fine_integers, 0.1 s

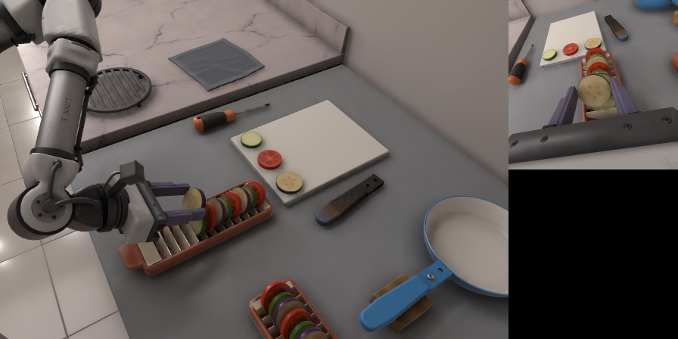R 514 -380 84, 81 -32 -48, -37 -93 0, 51. Base. Camera 258 -687 593, 55 38 -74, 60 -80 3
51426,-38010,8373,25044,-4772,14820,5093,0,0,0

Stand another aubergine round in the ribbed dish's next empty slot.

50583,-38702,6925,24677,-4734,15364,4929,9,0,0
